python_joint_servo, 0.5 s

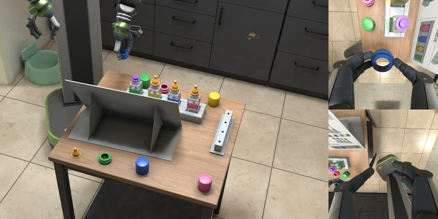R joints 0 9 111 36 -99 128, 523 -158 340, 0 0 -100, -43 -90 0, 39, tips 0 -28 145, 12 28 147, -12 27 147. L joints -6 -2 101 21 -64 146, 504 140 202, 0 0 -100, 81 -59 0, 41, tips 0 29 145, 12 -29 146, -12 -30 146. Torso joints 844. Base. Camera 2023 -126 1299, -71 21 -68, 25 97 4
right.servo_j([0.004, 0.163, 1.943, 0.629, -1.729, 2.234])
right.gripper.move(0.039)
right.move_thumb(0.000, -0.028, 0.145)
right.move_index(0.012, 0.028, 0.147)
right.move_middle(-0.012, 0.027, 0.147)
left.servo_j([-0.108, -0.040, 1.766, 0.366, -1.120, 2.556])
left.gripper.move(0.041)
left.move_thumb(0.000, 0.029, 0.145)
left.move_index(0.012, -0.029, 0.146)
left.move_middle(-0.012, -0.030, 0.146)
torso.move(0.844)
base.move(0.000, 0.000, 0.000)

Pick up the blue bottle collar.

right.servo_j([0.005, 0.165, 1.939, 0.630, -1.728, 2.233])
left.servo_j([-0.109, -0.039, 1.763, 0.365, -1.120, 2.557])
left.gripper.move(0.026)
left.move_thumb(0.000, 0.006, 0.138)
left.move_index(0.012, -0.008, 0.140)
left.move_middle(-0.012, -0.009, 0.140)
base.move(0.037, -0.073, 0.258)
